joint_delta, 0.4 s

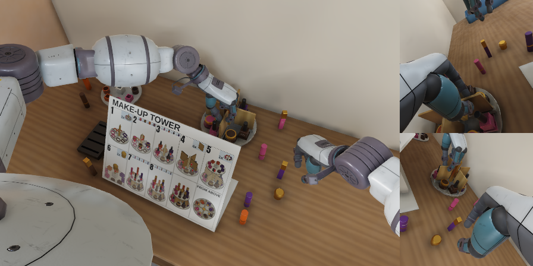R joints 128 69 -117 122 71 -41 27, 636 -245 168, -1 1 -100, 82 57 0, 14, tips 22 34 153, 23 82 155, 9 54 93. L joints 107 38 -98 85 117 -44 -47, 772 43 114, 0 -10 -100, -18 98 -10, 2, tips 21 -43 153, 24 -75 154, 9 -55 80. Torso joints 470. Base. Camera 134 -163 923, 54 25 -80, 40 -91 -1

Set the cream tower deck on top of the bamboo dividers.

R499500500501498500501499t500500500i500500500m500500500 L520514489514502506522505t500506500i500496500m500503511 B500500500
